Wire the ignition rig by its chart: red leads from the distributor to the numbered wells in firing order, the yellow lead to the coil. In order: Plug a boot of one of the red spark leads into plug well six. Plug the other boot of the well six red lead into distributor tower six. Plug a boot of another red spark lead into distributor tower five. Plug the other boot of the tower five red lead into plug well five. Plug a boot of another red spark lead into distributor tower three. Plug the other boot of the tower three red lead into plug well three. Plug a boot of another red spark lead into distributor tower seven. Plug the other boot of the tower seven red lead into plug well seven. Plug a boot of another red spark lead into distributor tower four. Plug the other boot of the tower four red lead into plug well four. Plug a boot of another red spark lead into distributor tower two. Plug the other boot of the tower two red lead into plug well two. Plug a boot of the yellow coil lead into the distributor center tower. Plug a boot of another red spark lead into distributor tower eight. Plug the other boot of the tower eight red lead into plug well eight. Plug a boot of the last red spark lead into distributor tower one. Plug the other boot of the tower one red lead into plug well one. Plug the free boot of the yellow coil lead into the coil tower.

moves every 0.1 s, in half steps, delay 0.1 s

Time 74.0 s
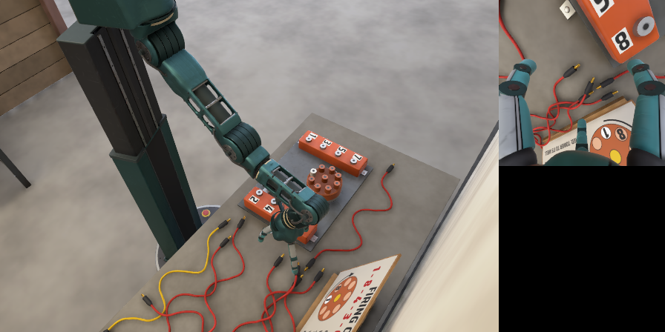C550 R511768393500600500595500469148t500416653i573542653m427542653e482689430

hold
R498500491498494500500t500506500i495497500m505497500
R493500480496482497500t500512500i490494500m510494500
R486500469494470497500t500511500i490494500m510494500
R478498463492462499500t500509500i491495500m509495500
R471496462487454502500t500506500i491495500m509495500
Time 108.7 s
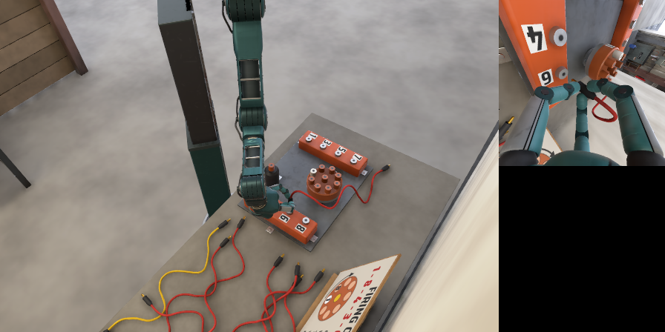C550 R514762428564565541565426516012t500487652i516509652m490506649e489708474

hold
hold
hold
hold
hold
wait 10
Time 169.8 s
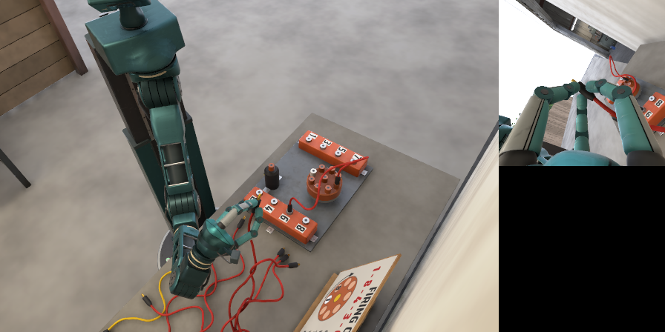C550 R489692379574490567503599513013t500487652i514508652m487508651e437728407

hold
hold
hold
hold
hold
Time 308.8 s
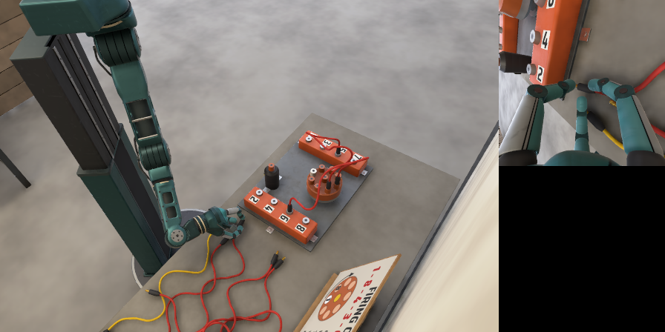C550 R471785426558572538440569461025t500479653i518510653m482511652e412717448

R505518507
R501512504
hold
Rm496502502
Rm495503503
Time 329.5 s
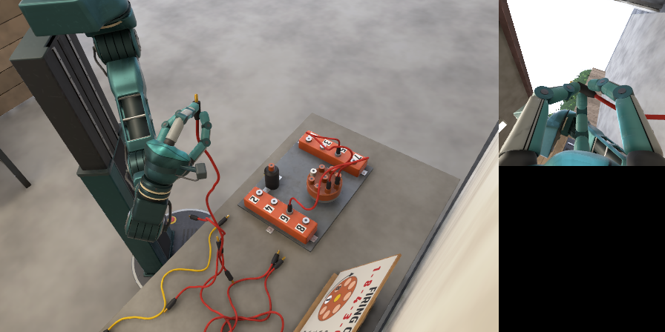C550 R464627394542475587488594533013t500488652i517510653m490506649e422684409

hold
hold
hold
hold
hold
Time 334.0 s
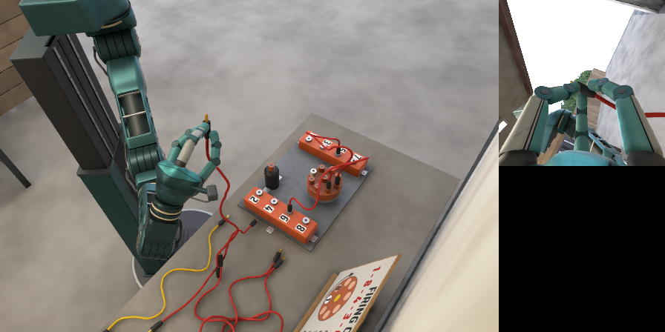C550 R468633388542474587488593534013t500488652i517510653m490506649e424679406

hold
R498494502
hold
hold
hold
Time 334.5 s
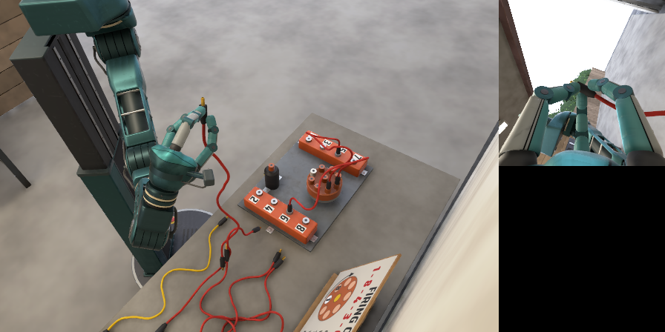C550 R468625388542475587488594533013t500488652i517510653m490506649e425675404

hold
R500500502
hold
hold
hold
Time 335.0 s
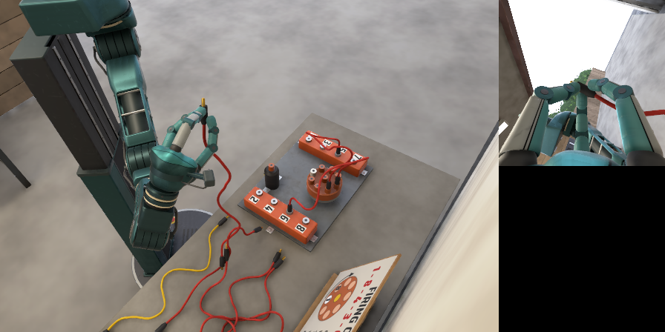C550 R468625388542475587488594533013t500488652i517510653m490506649e425675404

hold
hold
hold
hold
hold
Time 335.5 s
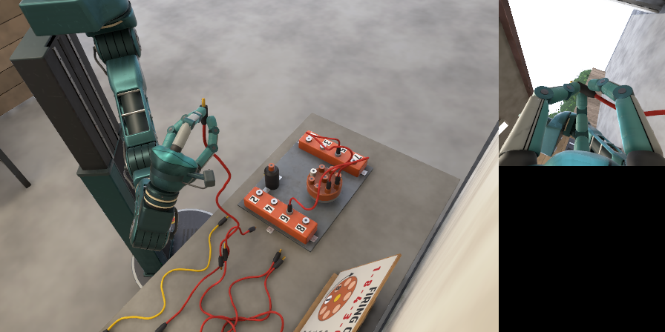C550 R469625388542475587488594533013t500488652i517510653m490506649e425675404

hold
hold
hold
hold
hold
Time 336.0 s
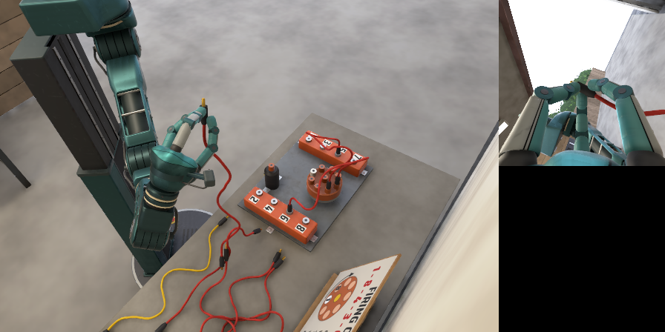C550 R469625388542475587488594533013t500488652i517510653m490506649e425675404

hold
hold
hold
hold
R500488500
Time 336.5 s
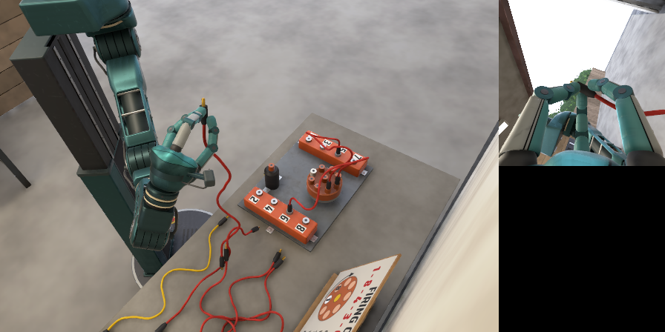C550 R469625388542475587488594533013t500488652i517510653m490506649e425675404

R498430500500502500500
R498398502500506500500
R495528503500508500500
R496662501500508500500
R496544497502508500500
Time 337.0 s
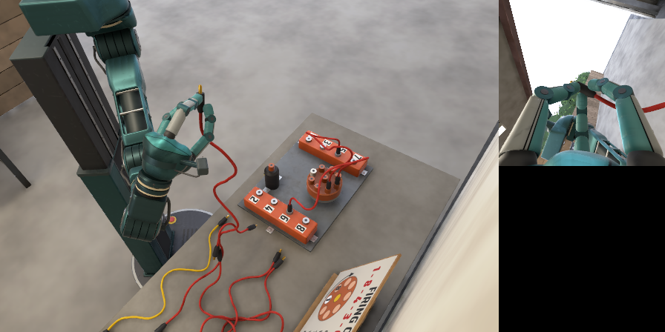C550 R468624388546475585489594533013t500488652i517510653m490506649e424673403

R498358500500508500500
R495448503498508500500
R493622505500508500500
R496536501502506500500
R498358500500506500500
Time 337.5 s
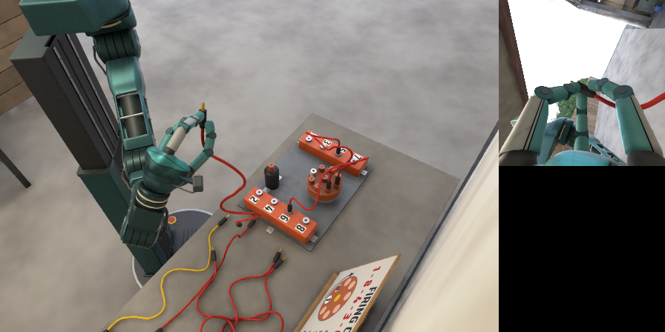C550 R467630388552474582491593535013t500488652i517510653m490506649e421681406

R496448501498506500500
R494624501500508500500
R496536499504508499500
R498358502500508500500
R495446503498506502500
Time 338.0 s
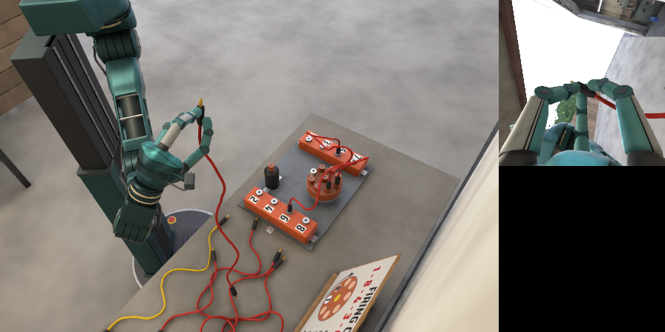C550 R467618387556474578494593535013t500488652i517510653m490506649e420683407

R493622503500508500500
R496536499504508499500
R498358500500508500500
R497446504496506501500
R495622503500508500500
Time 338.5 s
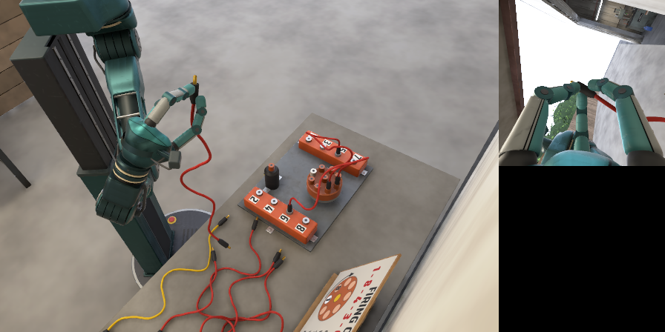C550 R466607388562476575496594534013t500488652i517510653m490506649e419678404

R496534499504508499500
R498356500500506500500
R497446504498506502500
R493632503500508500500
R494600499502508498500
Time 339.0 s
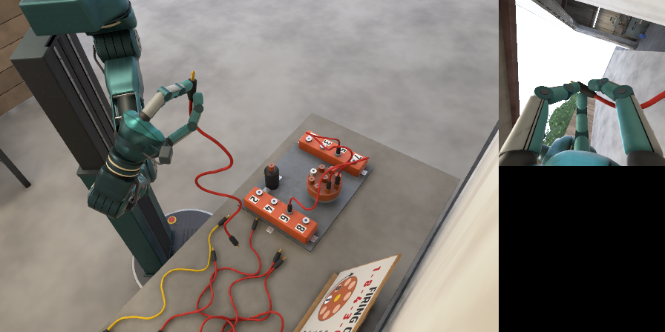C550 R465615388567475570498594535013t500488652i517510653m490506649e417679405

R498450502500506500500
R500412502
R498462502
hold
hold
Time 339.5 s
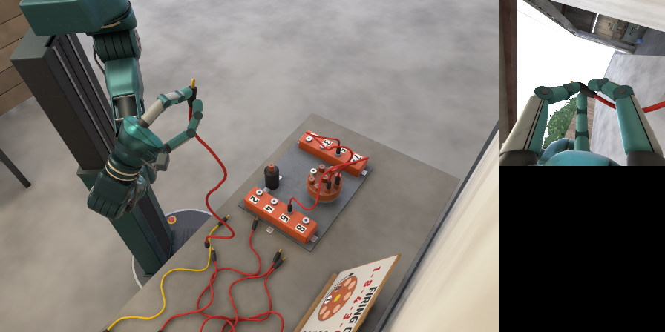C550 R464612388569475568499594535013t500488652i517510653m490506649e415683407

R502500500
hold
R502500502
R501500504
hold
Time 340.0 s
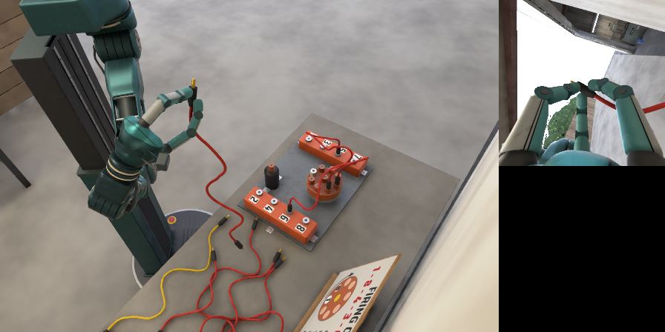C550 R465612388569475568499594535013t500488652i517510653m490506649e416683407

hold
hold
hold
hold
hold
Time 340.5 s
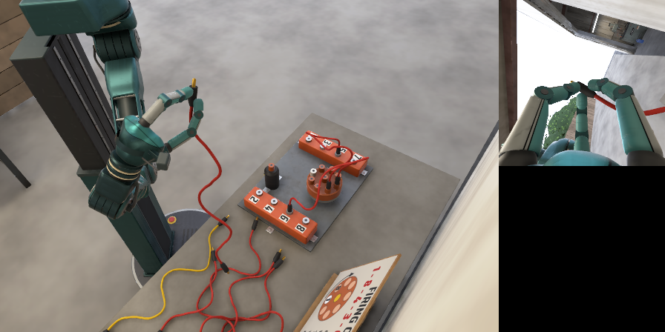C550 R465612388569475568499594535013t500488652i517510653m490506649e416684407

hold
hold
hold
hold
hold
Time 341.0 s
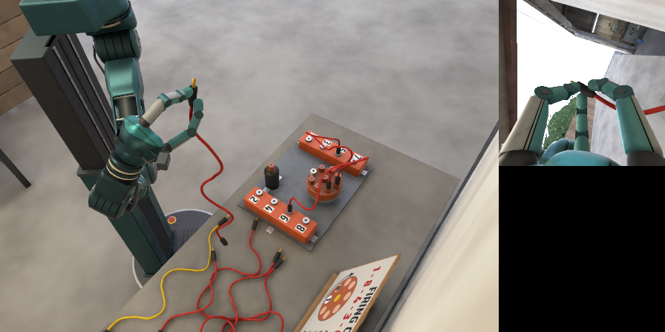C550 R465612388569475568499594535013t500488652i517510653m490506649e416684407

hold
hold
hold
hold
hold
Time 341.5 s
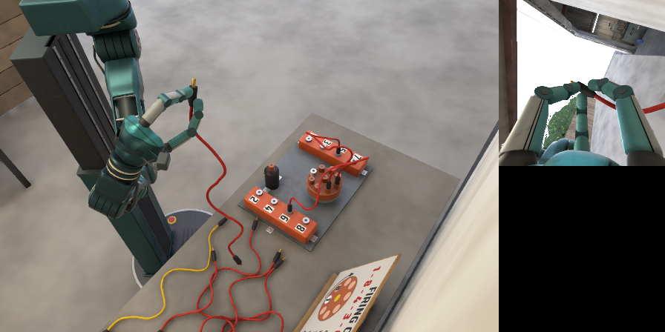C550 R465612388569475568499594535013t500488652i517510653m490506649e416684407

hold
hold
hold
hold
hold
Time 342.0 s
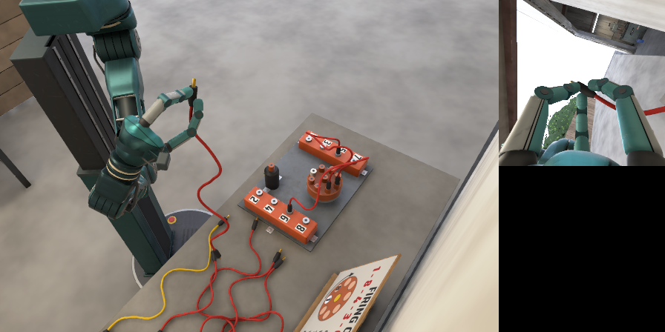C550 R465612388569475568499594535013t500488652i517510653m490506649e416684407

hold
hold
hold
hold
hold
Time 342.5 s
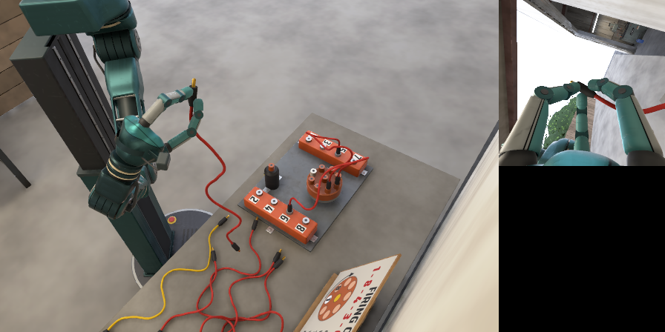C550 R465612388569475568499594535013t500488652i517510653m490506649e416684407

hold
hold
hold
hold
hold
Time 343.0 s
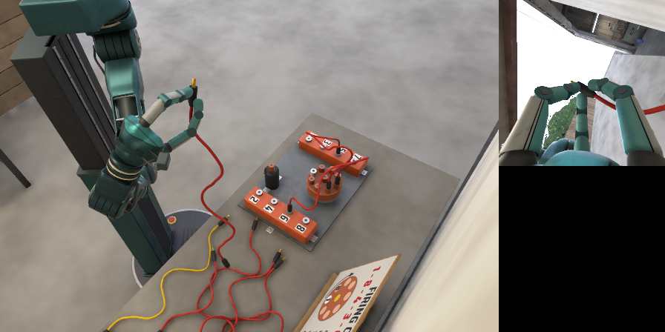C550 R465612388569475568499594535013t500488652i517510653m490506649e416684407

hold
hold
hold
hold
hold
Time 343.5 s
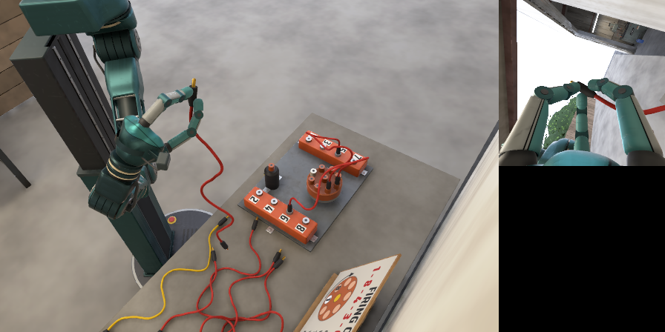C550 R465612388569475568499594535013t500488652i517510653m490506649e416684407

hold
hold
hold
hold
hold
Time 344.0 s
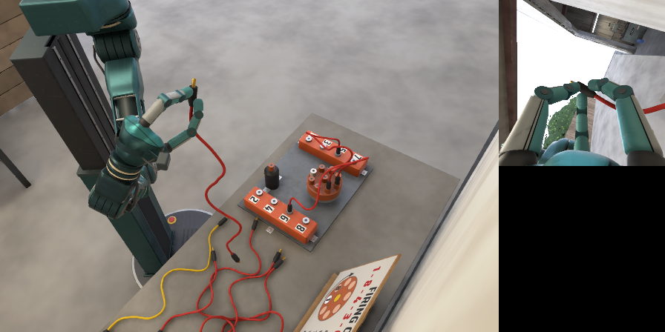C550 R465612388569475568499594535013t500488652i517510653m490506649e416684407

hold
hold
hold
hold
hold
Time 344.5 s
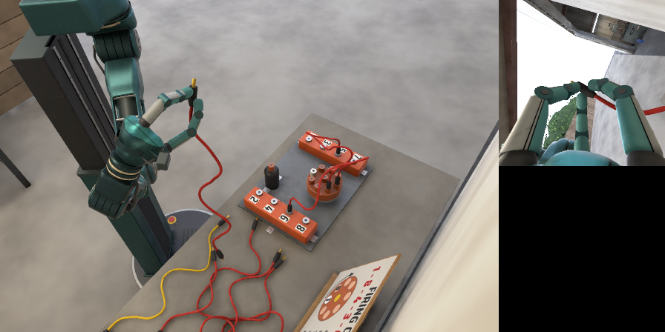C550 R465612388569475568499594535013t500488652i517510653m490506649e416684407

hold
hold
hold
hold
hold
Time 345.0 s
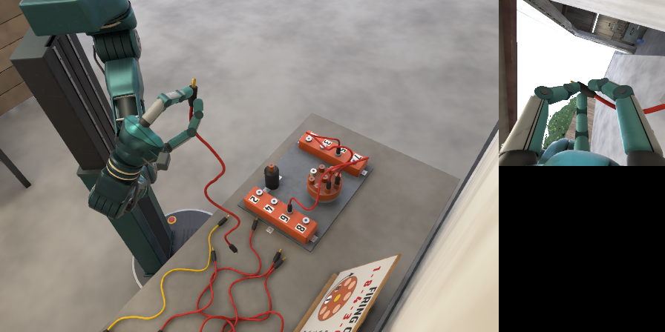C550 R465612388569475568499594535013t500488652i517510653m490506649e416684407

hold
hold
hold
hold
hold
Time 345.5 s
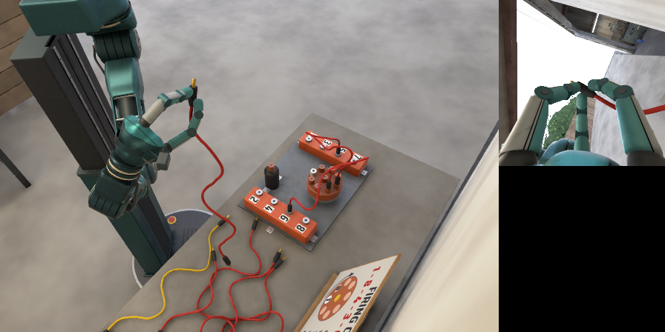C550 R465612388569475568499594535013t500488652i517510653m490506649e416684407

hold
hold
hold
hold
hold
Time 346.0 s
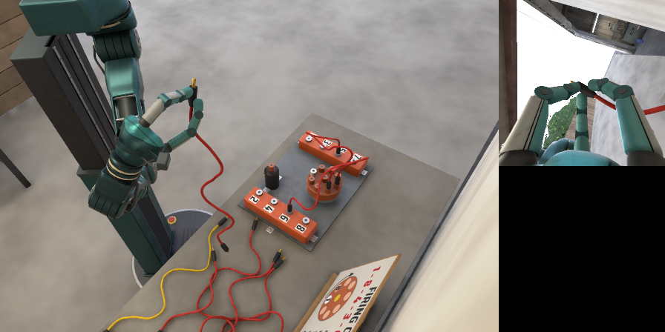C550 R465612388569475568499594535013t500488652i517510653m490506649e416684407

hold
hold
hold
hold
hold
